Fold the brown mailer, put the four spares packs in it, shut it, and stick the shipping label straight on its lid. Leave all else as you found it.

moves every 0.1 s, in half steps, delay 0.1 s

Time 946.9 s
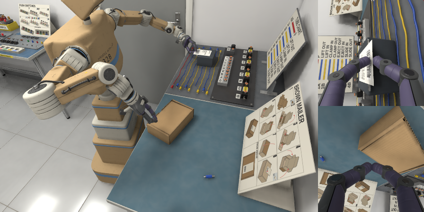C543 R487657397549587506488500599000t500494645i500508646e408593363 L554677575546527415468594513001t500510646i500492647e467629623

Lt500498499i500504498
Lt500494496i500511494
Lt500489494i500519490
Lt500487494i500520489
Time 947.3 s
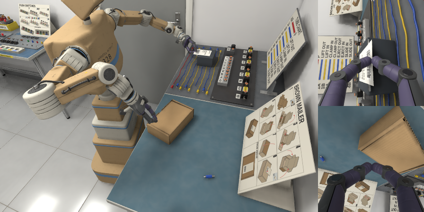C543 R487657397549587506488500599000t500494645i500508646e408593363 L555677575546527415468594513000t500508645i500494646e467629623

hold
hold
L494498501
L491496504
L484496506
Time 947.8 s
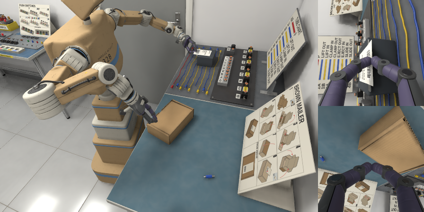C543 R487657397549587506488500599000t500494645i500508646e408593363 L554677575546527415468594513000t500507645i500495646e467629623

L476488508500500500500
Ri500496499 L464458515
L465424511e469444542
L477410492
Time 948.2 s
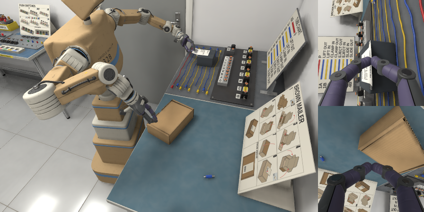C543 R486657397549587506488500599000t500494645i500508646e408593363 L550673577546527416468594513000t500506645i500495646e462626628

Ri500496498 L487416468500502500500
L486442439500504500500
L483470416500506500500
L478486403500506500500
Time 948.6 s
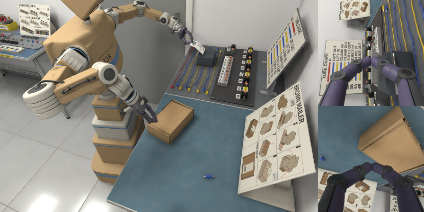C543 R486657397549587506488500599000t500494646i500507646e408593363 L547657571546527415468594513000t500506645i500495646e457616634

L477496402500506500500
L477498402498506499500
Ri500497499 L478496403498506499500e532504475
L478496403500506500500
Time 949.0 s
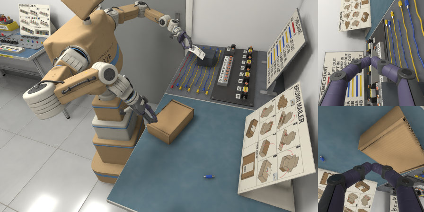C543 R487657397549587506488500599000t500494646i500507646e408593363 L543656552542527414469594514000t500506645i500495646e461617631

L478496403500504500500
L478498403500504500500
L477498402500506500500
L477498405e541510455
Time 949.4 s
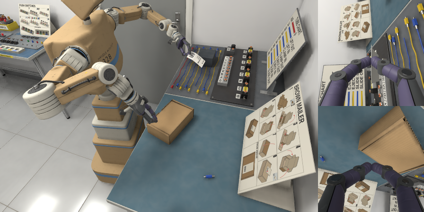C543 R486657397549587506488500599000t500494645i500508646e408593363 L538656528538527412469594515000t500506645i500495646e468618624

L477498405500504500500e541506450
L475498406501506498500
L470496405500506500500
L463498408500504500500
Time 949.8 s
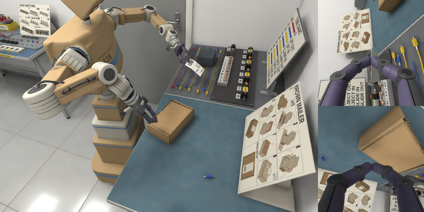C543 R487657397549587506488500599000t500494645i500508646e408593363 L533656506535527410470594517000t500506645i500495646e477620614

L460498413500504500500
L458498414500506500500e530508438
L455498410500506500500e528506433
L457498411498504499500e523510430
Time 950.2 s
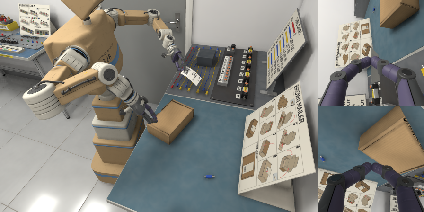C543 R486657397549587506488500599000t500494645i500508646e408593363 L525656486531527409470594518000t500506645i500495646e484623602

L456498413498504499500
L455498414500506500500
L455496414500506500500
L456496413500504500500
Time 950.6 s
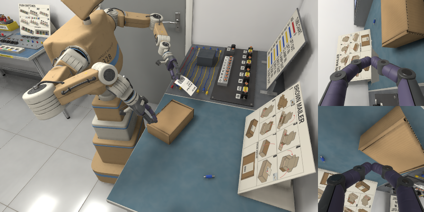C543 R486657397549587506488500599000t500494645i500508646e408593363 L516656466527527408471594519000t500506645i500495646e488626586

L454498412500504500500e504506415
L454498412500506500500e500502410
R502498504 L456498413500506500500e494504413
R523510512500492496500 L456498416500504500500e486506413
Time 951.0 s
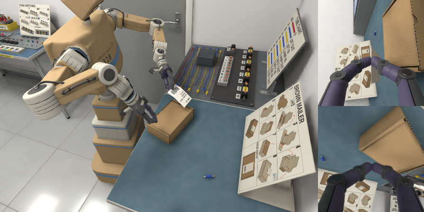C543 R486658397549587506488500599000t500494645i500508646e408593363 L506657446523527407472594520000t500506645i500495646e489627568

R545522522502482494500 L455500417500504500500e480506416
R557526526502478494500 L460516425500504500500e474514422
R555526530500482493500 L468532442500504500500
R553530536500488493500 L477534469
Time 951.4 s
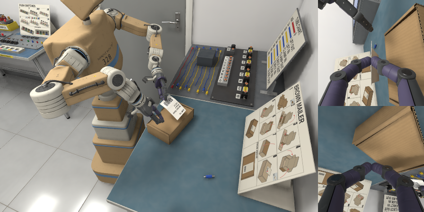C543 R495662400551585512478500598000t500494645i500508646e414592364 L498658428520527406473594521000t500506645i500495646e485629550

R545530538500494496500 L487526499503500502500
R525518528 L488524511506500506500
L489524514506500509500
L486524510508500510500
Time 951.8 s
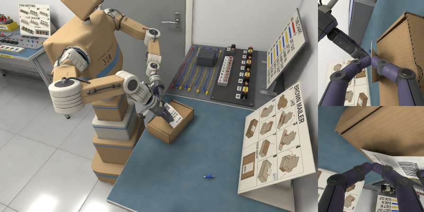C543 R505668407552584515473500596000t500494645i500508646e424593368 L494666424518530406471593524000t500506645i500495646e482633546

R497498501 L490520508508500510500
L494510506507500507500
hold
L498498503500500500500
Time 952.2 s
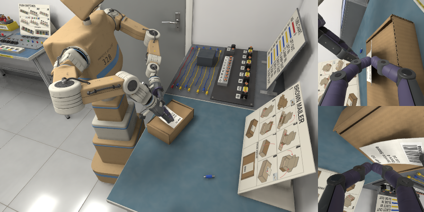C543 R504668407553584515473500596000t500494645i500508646e424593368 L492670426516536408465589529000t500506645i500495646e482634546

L498498503
hold
hold
hold
R498494503
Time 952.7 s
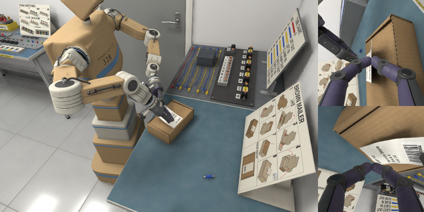C543 R504668407553584515473500596000t500494645i500508646e424593367 L492670426516536408465589529000t500506645i500495646e482634546

L500496504
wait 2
R498496503
hold
Lt500494497i500510495
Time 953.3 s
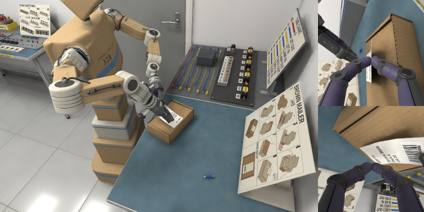C543 R504668407553584515473500596000t500494645i500508646e424593368 L493670426516536408465589529000t500506645i500495646e482634547

L499496502t500499500i500501500
R501500506 L500498500t500502500i500498500
R507506511 L500498500t500504500i500496500
R509508515 Lt500511500i500488500
R509508515 L501496503t500513500
